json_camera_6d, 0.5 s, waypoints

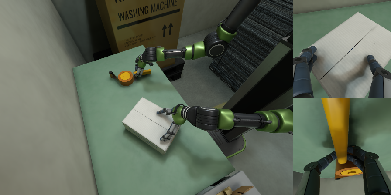R -77 -177 984, -40 59 71, 21 81 -55, 16, tips 0 -17 144, 12 16 146, -12 15 146. L 74 137 662, -63 52 57, -12 -80 59, 126, tips 0 72 145, 12 -71 147, -12 -72 146. Base. Camera 1553, -5 -55 -84
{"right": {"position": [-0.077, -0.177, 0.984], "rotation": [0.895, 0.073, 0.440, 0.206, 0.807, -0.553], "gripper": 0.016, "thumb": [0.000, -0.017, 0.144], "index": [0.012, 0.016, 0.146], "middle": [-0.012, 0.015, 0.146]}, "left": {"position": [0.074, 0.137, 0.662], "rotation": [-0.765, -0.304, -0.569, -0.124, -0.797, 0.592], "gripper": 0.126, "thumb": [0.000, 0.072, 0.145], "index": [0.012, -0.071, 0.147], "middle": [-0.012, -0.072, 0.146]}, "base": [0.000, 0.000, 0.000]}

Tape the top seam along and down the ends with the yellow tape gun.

{"right": {"position": [-0.083, -0.187, 0.966], "rotation": [0.932, 0.010, 0.361, 0.204, 0.809, -0.551], "gripper": 0.001, "thumb": [0.000, 0.008, 0.131], "index": [0.012, -0.005, 0.137], "middle": [-0.012, -0.005, 0.137]}, "left": {"position": [0.077, 0.143, 0.670], "rotation": [-0.776, -0.304, -0.552, -0.116, -0.792, 0.599], "gripper": 0.111, "thumb": [0.000, 0.067, 0.148], "index": [0.012, -0.071, 0.146], "middle": [-0.012, -0.062, 0.149]}, "base": [0.000, 0.000, 0.000]}
